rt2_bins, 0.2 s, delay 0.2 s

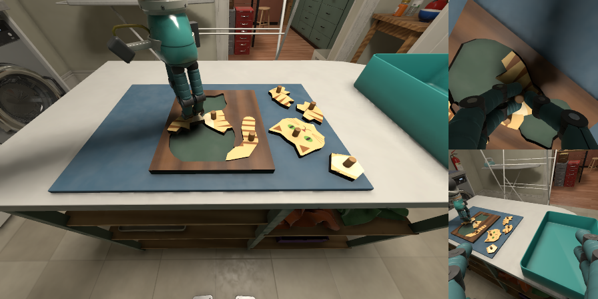R 216 -500 330, 79 45 -42, 47 -88 -6, 126, tips 0 -75 146, 12 74 147, -12 74 147. L 448 75 60, -1 -1 -100, 82 57 -2, 1, tips 0 9 146, 12 -10 147, -12 -9 147. Base. Head 0 50. Camera 185 0 240, 64 0 -77, 0 -100 0

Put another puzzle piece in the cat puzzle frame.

0 128 128 128 128 128 128 0 128 128 128 128 128 128 128 128 128 128 128 126 130 128 130 255 128 128 128 128 128 128 128 128 128 128 128 128 128 128
